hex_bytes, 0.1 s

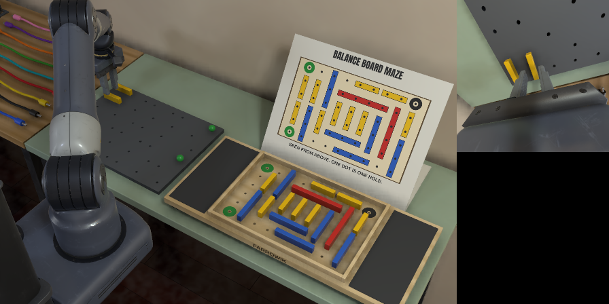R -382 1070 1445, 0 100 -1, -57 -1 -82, 26. Base. Camera 1130, -1 68 73, 100 2 0

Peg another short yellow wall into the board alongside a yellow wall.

807801800800800800C39800800800
